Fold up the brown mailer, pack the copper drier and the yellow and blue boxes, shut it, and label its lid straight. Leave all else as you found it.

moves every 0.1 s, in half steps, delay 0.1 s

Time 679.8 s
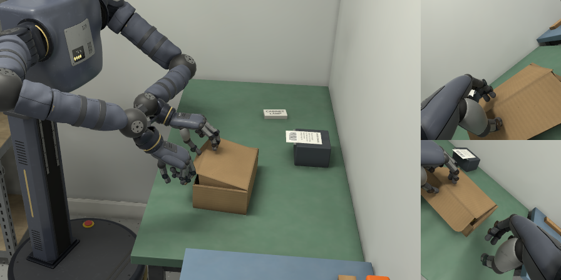C530 R482706561499599510600500510025t515527625i524567625m506566625r490541566l479539559e390626527 L502711609549587491415550517040t515480625i524426625m506426625r490459566l478461559e481683695

hold
hold
L498500501t501507500i500493500m500494500
L495500503499500503500t501517500i500485500m500485500
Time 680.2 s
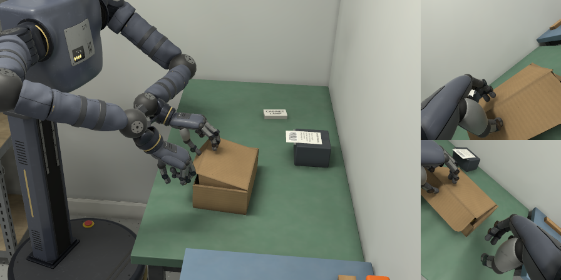C530 R482706561499599510600500510025t515527625i524567625m506566625r490541566l479539559e390626527 L502711609549587490415550517041t515481625i524426625m506425625r490459566l478461559e481683695

L493500504t501519499
L493498504501500504500t500517499
L493498504
L493500504502500503500t499505499
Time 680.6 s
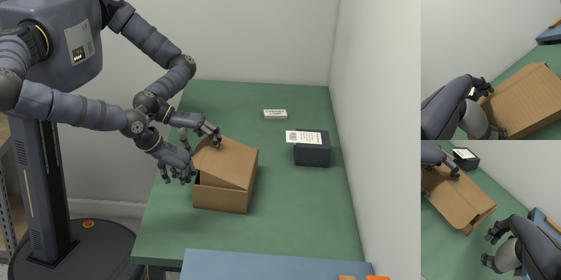C530 R482706561499599510600500510025t515527625i524567625m506566625r490541566l479539559e390626527 L501711609546588490414547517075t516501624i524411625m506411625r490459566l478461559e481683696

L491510504502500506500t499501500
L489518502501500509500t499499500i500501500m500501500
L487524502502500513500t499489501i499504500m500505499r500500498
L487526502504500517500r500500497l501499498
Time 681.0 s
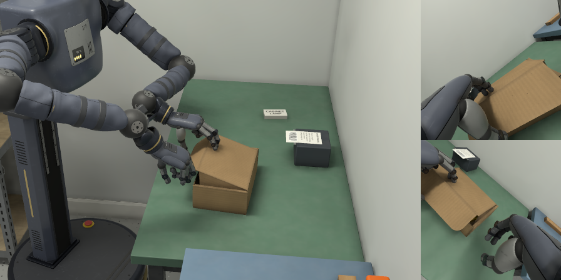C530 R482706561499599510600500510025t515527625i524567625m506566625r490541566l479539559e390626527 L499713610542590491411543517078t515503624i524410625m507410625r490459566l478461559e480684696

L488526501504500521500t500490501i500505500m500505500
L493526500504500524500t500499500i500498500m500498501r500500501l500500501
L496528501504502517500t500502500
L498526501504502509500
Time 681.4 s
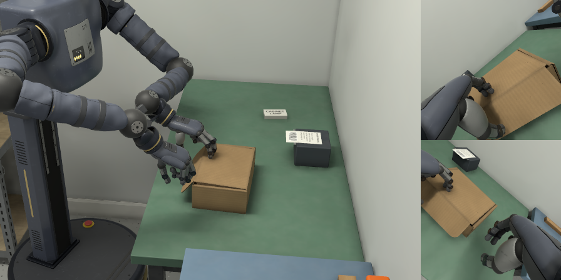C530 R482706561499599510600500510025t515527625i524567625m506566625r490541566l479539559e390626527 L496718610528596494406529518066t515493625i524413625m506412625r490459564l479461558e479686696

L499524503502500506500m500499501
R503502498 L501516502
L498478501501500497500
L497440502499500491500i500502500m500503502e513480491
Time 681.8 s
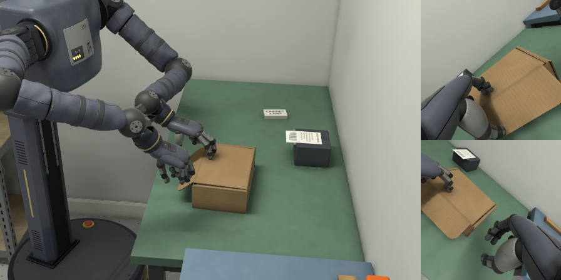C530 R482706561499599510600500510025t515527625i524567625m506566625r490541566l479539559e390626527 L495719611527596494406528519072t515495625i523409625m506408625r490459566l478461560e478687696

L496442501497500492500m500503501e513478491
Li500501500
L498496501
hold
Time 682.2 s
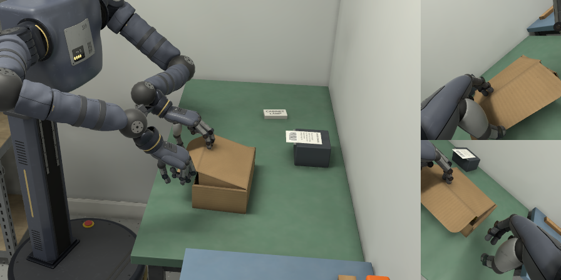C530 R482706561499599510600500510025t515527625i524567625m506566625r490541566l479539559e390626527 L494710611532595493407533519070t515495624i523411625m506410626r490459566l478461560e480684695

hold
Lm500501499
L497498502
L495496503
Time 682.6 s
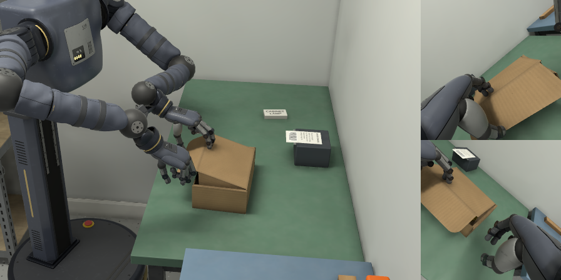C530 R482706561499599510600500510025t515527625i524567625m506566625r490541566l479539559e390626527 L495710611532595493407532519070t515495624i523411625m506411626r490459566l478461560e480684695

R500500500 L496496505m501501500
hold
hold
hold
R517504503507506500500t500494500i500506500m500506500 L502496499t500495500i500506500m499500500
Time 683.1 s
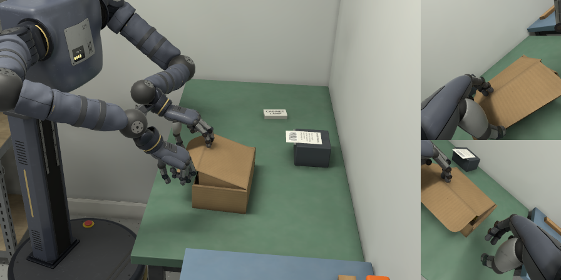C530 R482706561499599510600500510025t515527625i524567625m506566625r490541566l479539559e390626527 L494710611532595493407532519070t515495624i523411625m507411625r490459566l478461560e480684696

R533508509512514499500t500486500i500514500m500514500 L504490499t500489500i500512500
R541508511514516500500t500485500i500515500m500515500 L508486497499500503500t500499500i500501500m499501500
R541508511514516500500 L509484499502500506500t500496500i500500501m500504500r500500499l501500499
R538508511514518500500 L511482498502500511500i500497500r500500498l501500498
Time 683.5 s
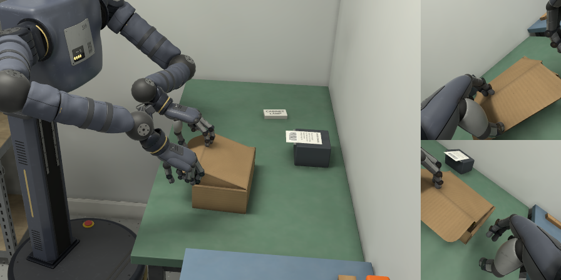C530 R488708563499598517600500502047t515516625i524578625m506578625r490541566l479539559e395628528 L495708611531595493407532519059t515488625i524418625m506411625r490459566l478461560e481683695

R538508511514518500500 L511482495503502512500t500494500i500504500m500507500
R538508511514516500500 L511482495504502514500r500500498l500499498
R538510511514516500500 L512482497503502515500t500495500i500505500m500505500
R540508509516516499500 L512482497503500515500t500495499i500505499m500505499
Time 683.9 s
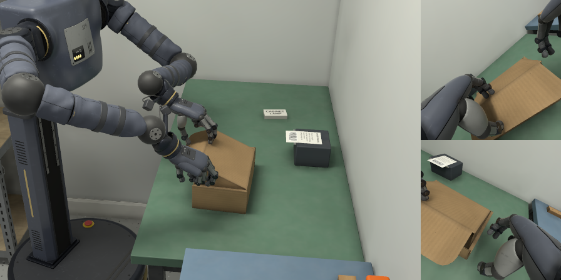C530 R496709566502596528599501490056t515512625i524582625m506582625r490541566l479539559e402630531 L497704610523597496405523520053t515486625i524418626m506418625r490459564l479461558e482681694

R537508509513516498500 L512482497502500513500t500495499i500505499m500505499
R523504506509510499500 L508486497501500509500t500495499i500505499m500505499
R507502503 Lt500503501i500501501m500501501r500500502l500501502
Lt500504501m500500501l500501503
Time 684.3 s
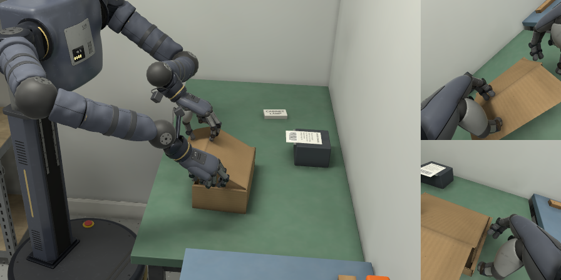C530 R504711568505593537598502479056t515511625i524582625m506582625r490541566l479539559e407633533 L499701610513599497403513521042t515480624i523423625m506423625r490459563l479460557e483679693

R500500500500500500500
R511502502504506499500 L503494498501500504500r500500502
R523506506509512499500 L507488496503502508500
R522512507507510500500 L504490495503502508500
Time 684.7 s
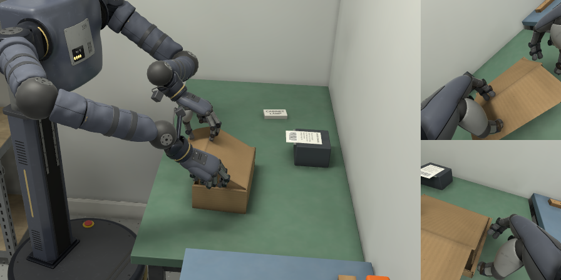C530 R505711568507592538597502478056t515511625i524582625m506582625r490541566l479539559e408634533 L499700609512599497403512520046t515484625i524423626m506423626r490459565l478461560e483679692

R511520502 L501496497
R503524501 L500498500
R497524499
R498524501 L500500500
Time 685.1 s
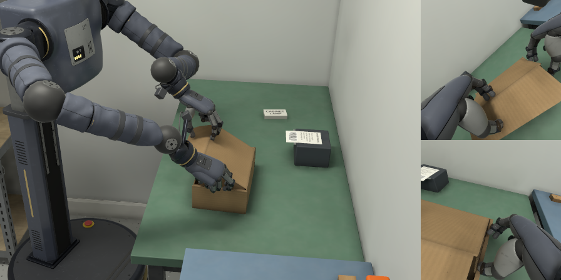C530 R508715569508591541596503474056t515511625i524582625m506582625r490541566l479539559e411637535 L500699609508600498403508521046t515484625i524423626m506423626r490460566l478461560e483678691

R500524500
R498524501501500502500
R498524501
Rt498502500
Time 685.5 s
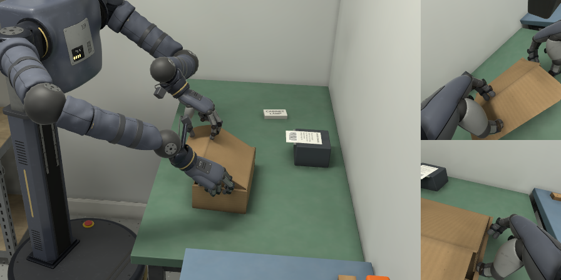C530 R508717569508590542596503473057t517510624i524582625m506582625r490541566l479539559e411638535 L499698609509600498403509521046t515484625i524423626m506423626r490460566l478461560e483677691

Rt497502500
hold
Rt496502500
Rt496503500
Rt495503500 L504502499
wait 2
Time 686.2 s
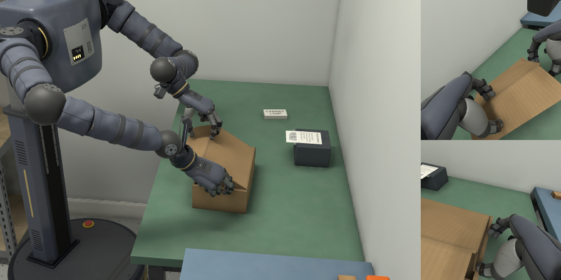C530 R508717569508590542596504473057t517510624i523583625m506582625r490541566l479539559e411639535 L499699609508600498403509521046t515484625i524423626m506423626r490460566l478461560e483678691

L504506499497500485500
Rt495504500 L503512498493500471500
Rt494504500 L502514499492500467500
L502512499492500467500
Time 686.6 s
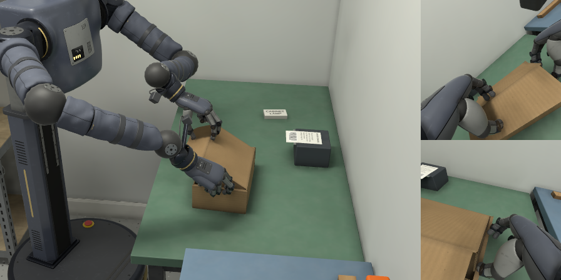C530 R508717569508590542596504473057t516510624i523583625m506582625r490541566l479539559e411639535 L500700609522597495405523521046t515484625i523423626m506423626r490460566l478461560e483679693

Rt494504500 L506510498494500466500
Ri501499500 L513510498492500467500e503500508
Ri501499501 L519508497494500477500
Rt494505500 L526506495498500489500t500498500
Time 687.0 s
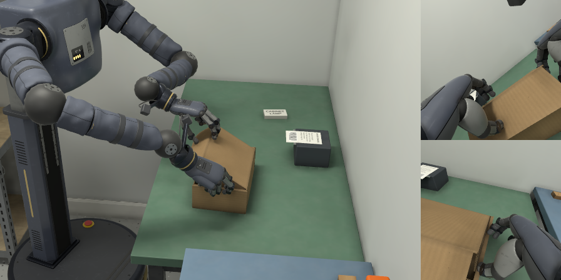C530 R508717569508590542596504473057t516511624i524582625m506582625r490541566l479539559e411639535 L502701609545589490413546519048t515485625i523423626m506423626r490460566l478461560e483680695

L530506494500500500500t500497499
R498524501t494505500 L532506493501500509500t500496499
L532510493504500517500
Rt494505500 L530512494505500518500t501495500
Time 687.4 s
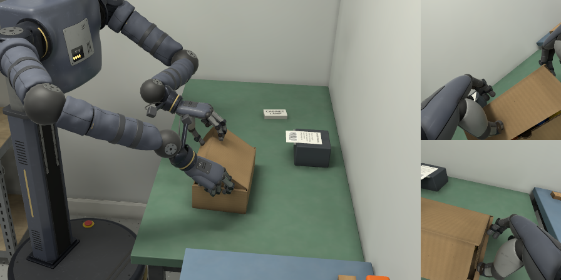C530 R508717569508590542596504473057t516511624i524582626m506582625r490541566l479539559e411639535 L507702607543590490413544519049t514486624i523423626m506423626r490460566l478461560e484679695

Ri500500499 L519510497503500512500t501495500
L511506498t501494500
Rt493505500
Lt501494500
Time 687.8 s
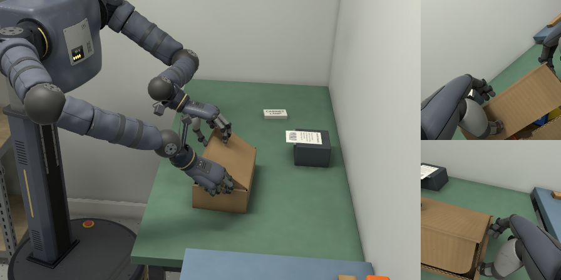C530 R508717569508590542596504473056t515511625i524582625m506582625r490541566l479539559e411639535 L509703607537593492410538520048t515485624i523423626m506423626r490460566l478461560e484678695

L506506498499500503500
L510514501501500504500t501494500
L513520501502500506500
L510524501501500502500
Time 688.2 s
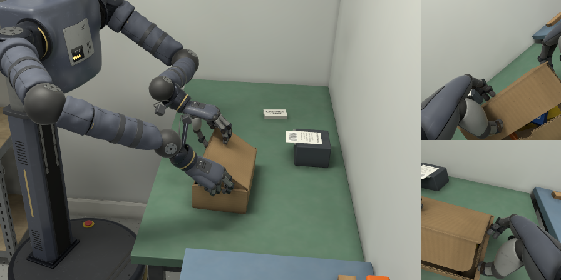C530 R508717569508590542596504473055t515512625i524582625m506582625r490541566l479539559e411639535 L509704607535593492409536521047t516484624i523423626m506423626r490460566l478461560e484679696

L502526499499500496500
Rt495503499 L497528499499500491500t500495499
L496526501498500489500
L494526502498500489500i500500499e493508504
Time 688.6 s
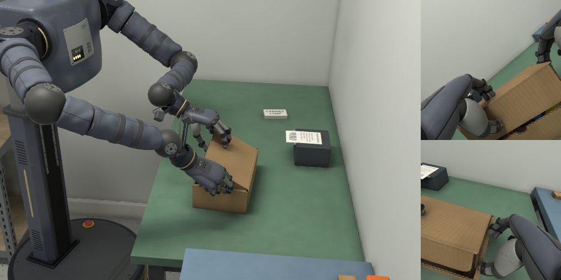C530 R508717569508590542596504473055t514512625i524582625m506582625r490541566l479539559e411639535 L509708608538592491410539520046t515484624i523423626m506423626r490460566l478461560e483681696

L494524502498500489500e495506503
Ri499501501 L497518499
L502512499501500497500t500494500
Rt496503500
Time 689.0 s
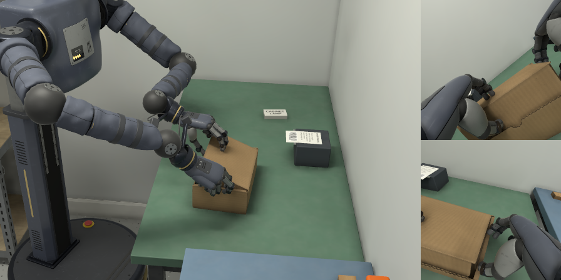C530 R508717569508590542596504473055t514512624i524582625m506582625r490541566l479539559e411639535 L507711608544589490413545520048t515484624i524422625m506421626r490460566l478461560e482682697

Rt496503500 Li500502500m500502499
R499524498498500501500 Lt499499499i500497500m500497499
L503504501502500506500t499507500i500488500m501488499
L498502504502502511500t499509500i500486500m501487500
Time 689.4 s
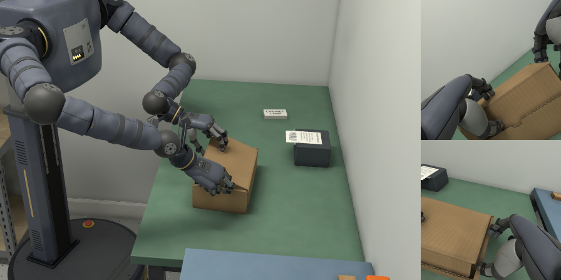C530 R508717569509590542596503473055t514512624i524581626m506582625r490541566l479539559e411639535 L507711608544589490413545520050t515485624i524420625m506420625r490460566l478461560e482682697

Ri499502500 L494502506503504512500t500511500i500490500m500492500
Rt497503500 L493502504503504512500t500507500i500498500
L492506503501502509500i500502500m499501500
Ri500503500 L491508501501500504500t500501500
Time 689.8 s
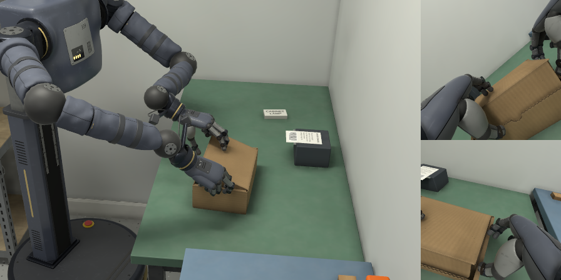C530 R508717569509590542596503473056t514511624i523582626m506582625r490541566l479539559e411639535 L505711609537593491410538523071t515496624i524409625m506410625r490460566l478461560e482682699

Ri500503499 L489510502
L488514501502500503500
L488520501503500508500
Ri500499500 L491524501502500511500i500503501m501502501
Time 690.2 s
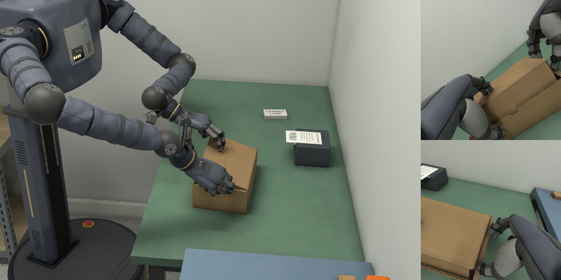C530 R508717569508590542596504473057t515512624i523584625m506582625r490541566l479539559e411639535 L502713610535593492409536523072t515496624i524409625m506409625r490460566l478461560e481683699

L493524500503500512500m501503501
Ri500498501 L493526500503500512500
Rt496502500 L497528499502500511500i500502500
R498520501i501498500 L500528500i500500499m500503500e498502501
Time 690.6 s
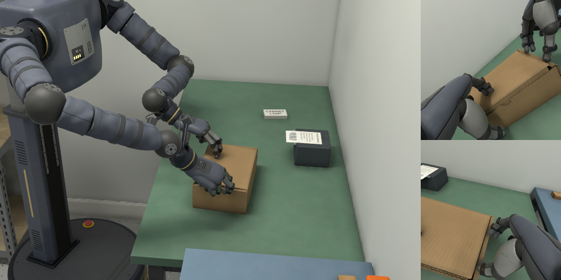C530 R508717569508590542596504473057t515511624i523584625m506582625r490541566l479539559e411639535 L500718610527596494407528523071t515496624i524412626m507409626r490460566l478461560e480685699

R497498499i501498500 L503518501
R497476495497498499500 L503504501m500504500
R497460488492488498500t499500500 L498466501499500496500i500499500
R489460483486476497500t503498500e484476491 L492428503498500489500
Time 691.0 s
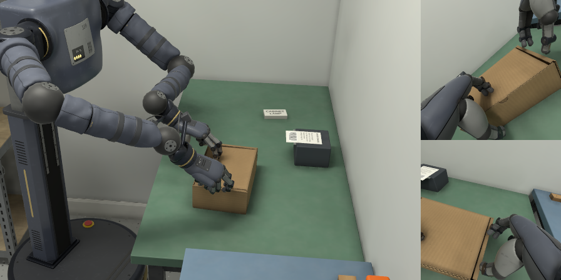C530 R507714568508591541597503474054t512513624i524582625m506582625r490541566l479539559e410637534 L500720610526596494407527523070t515496624i524411625m507411625r490460566l478461560e480685699

R486464483483470497500i500501500 L491438501496500491500m499499500
R484470484484472498500 L496476501
R492482491490482499500 Lm500498500
hold
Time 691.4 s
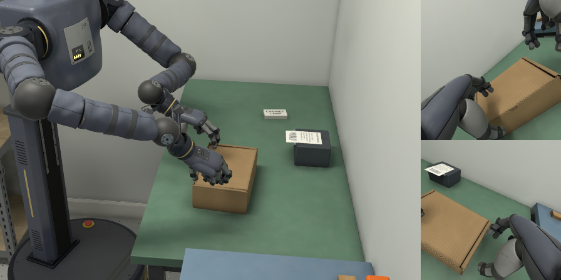C530 R504707564502595531600500494056t514511624i524582625m506582625r490541566l479539559e407634532 L499710611532595492408533523070t515496624i524411625m506412626r490460566l478461560e481683698

R502500499
hold
hold
hold
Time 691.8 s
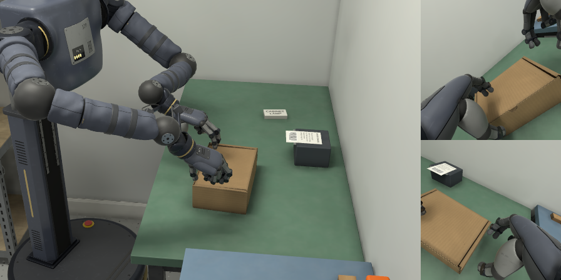C530 R504706564501595531600500495056t514511624i524582625m506582625r490541566l479539559e406634532 L499710611531595492408532523070t515496624i524411625m507411626r490460566l478461560e481683698

hold
L498500501
L497500499
R498500501 L497500499
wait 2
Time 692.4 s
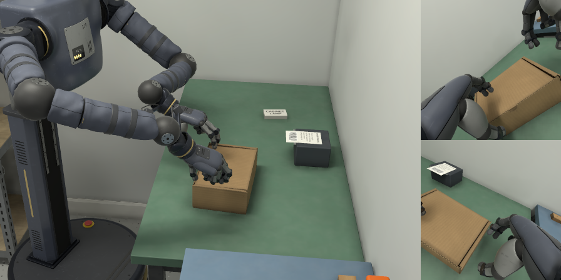C530 R504707564501595531600500495056t514511624i524582625m506582625r490541566l479539559e406634532 L499710610531595492408532523070t515496624i524411625m507411626r490460566l478461560e481683698

hold
L537502526495500489500t500491500i500509500m500508500
L572504550487502477500t500488500i500513500m500512500e519492579
L588504564484502472500t500488500i500513500m500512500e518488596
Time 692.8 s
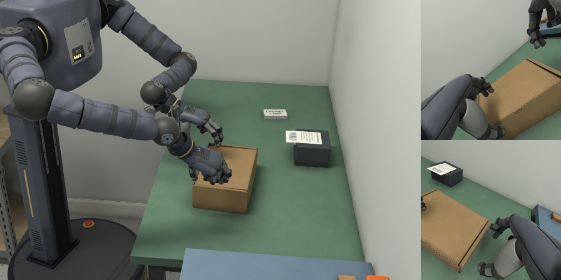C530 R504707564502595531600500495056t514511624i524582625m506582625r490541566l479539559e406634532 L504710614537592490410538522062t515492624i524415625m507415626r490460566l478461560e482683701

L588502564484502472500t500489500i500506500e511488592
L586504560484502472500t500497500i500505500m500506500e502488585
L585506559484502472500t500498500e497488579
L586506560486502471500t500501500i500500501m500501500e494488571
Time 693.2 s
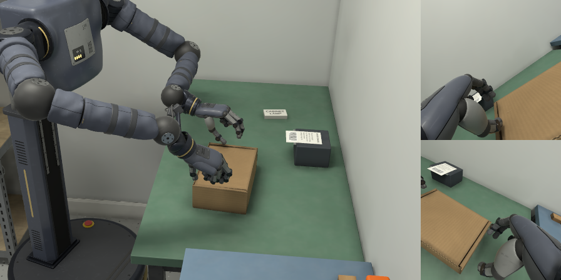C530 R504706564502595531600500495056t514511624i524582625m506582625r490541566l479539559e406634532 L523710627554581478421558518041t515481624i524426625m507426626r490460566l478461560e484680720

L586506560486502471500t501493499i500503500m500504499r500500499l500500499e491490562
L586506560484504472500t500497500i500501500m500501500r499500500l501500500e488494551
L586506560484502472500t500494499i500504499m500504499r500500499l500500499e491494540
L586506560484502472500t500501500i500500499m500499500r500500501l501500500
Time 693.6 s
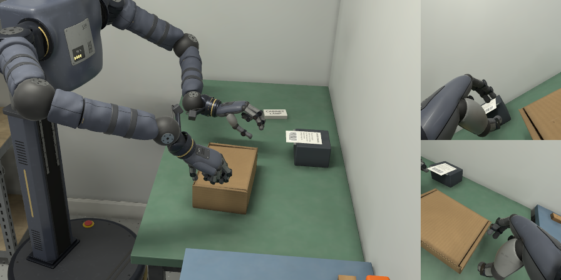C530 R504707564502595531600500495056t514511624i524582625m506582625r490541566l479539559e406634532 L543711639569565469435575512035t515478624i524428625m506429625r490460566l479461559e482678734

L580506555485502474500i500499500
L549504534492502484500
hold
hold
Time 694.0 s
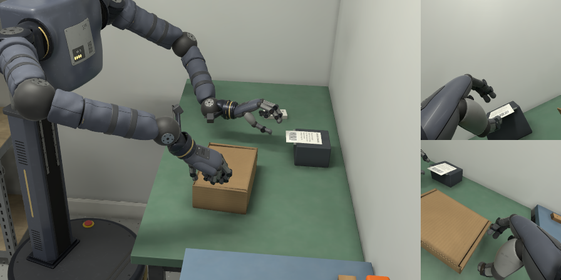C530 R504707564501595531600500495056t514511624i524582625m506582625r490541566l479539559e406634532 L557712648577551463447585506036t515478624i524427625m507428625r490460567l479461559e481678738

L499498498i500501500
L504504499t500497500i500504500m500504500
L521534498498498501500t500496500i500505500m500505500
L537560494i500505500
